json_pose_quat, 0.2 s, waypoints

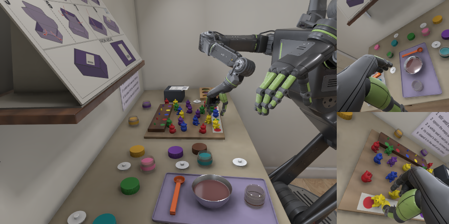R 396 -34 84, 0 0 -100, 84 -54 0, 22, tips 15 21 124, 15 72 125, 6 44 74, -10 40 66, -21 39 60. L 397 400 272, 0 0 -100, -100 0 0, 96, tips 15 12 123, 21 -106 124, 4 -106 125, -13 -107 122, -28 -104 102. Base. Camera 714 834 458, -12 -92 -37, -99 15 -6
{"right": {"position": [0.396, -0.034, 0.084], "rotation": [0.002, -0.878, -0.479, 0.001], "gripper": 0.022, "thumb": [0.015, 0.021, 0.124], "index": [0.015, 0.072, 0.125], "middle": [0.006, 0.044, 0.074], "ring": [-0.010, 0.040, 0.066], "little": [-0.021, 0.039, 0.060]}, "left": {"position": [0.397, 0.400, 0.272], "rotation": [0.001, 0.707, -0.707, 0.000], "gripper": 0.096, "thumb": [0.015, 0.012, 0.123], "index": [0.021, -0.106, 0.124], "middle": [0.004, -0.106, 0.125], "ring": [-0.013, -0.107, 0.122], "little": [-0.028, -0.104, 0.102]}, "base": [0.000, 0.000, 0.000]}

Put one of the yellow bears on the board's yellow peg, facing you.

{"right": {"position": [0.396, -0.035, 0.085], "gripper": 0.021, "index": [0.014, 0.072, 0.126], "ring": [-0.010, 0.041, 0.066]}}
